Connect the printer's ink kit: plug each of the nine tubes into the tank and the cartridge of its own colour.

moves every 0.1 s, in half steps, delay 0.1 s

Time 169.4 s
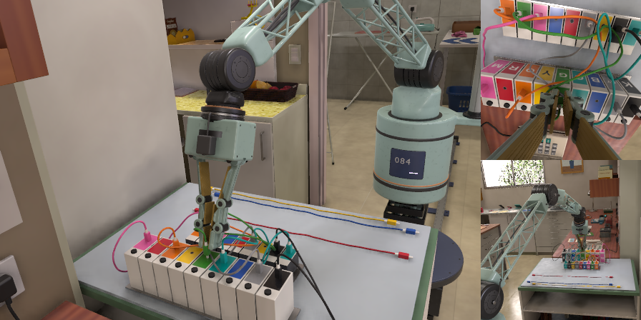C522 R479611426483593468588500452010e570489532

R499538498
R499540498505500497500
R499542498
R500516498502500499500
R500500500500500500500
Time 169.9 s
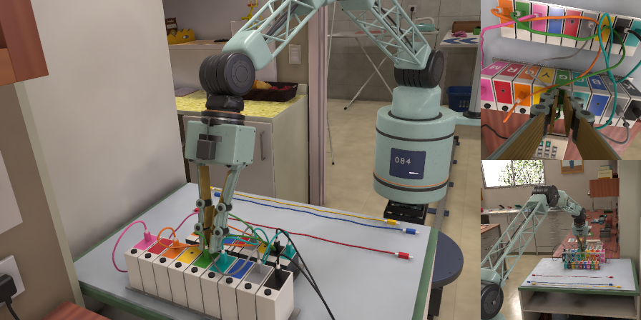C522 R479614426483594470588500452010e569491531

R502498500
R500496500
hold
hold
R502496500498500500510
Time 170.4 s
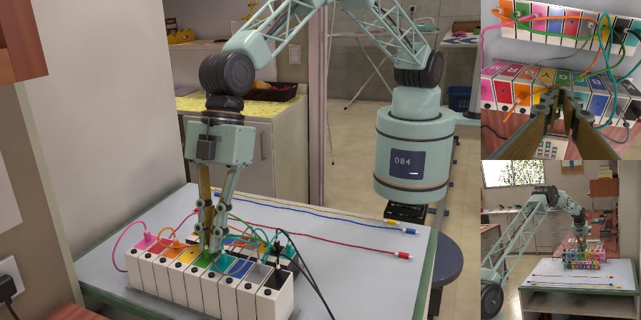C522 R479613426483594470588500452010e569491531

R500496500500500500500
hold
hold
R501498502
R505486505
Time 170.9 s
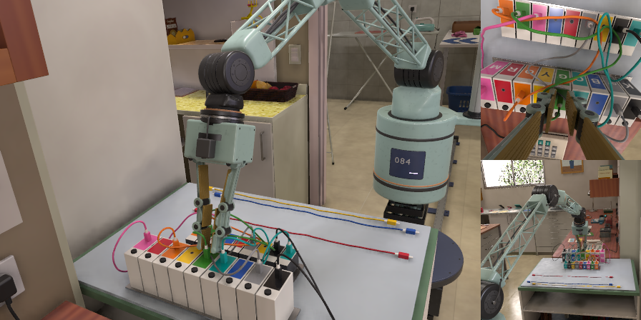C522 R479613426483594470588500452020e569491532

R507466512
R510444519
R510430527
R509422546506496501500
R507426562514492503500
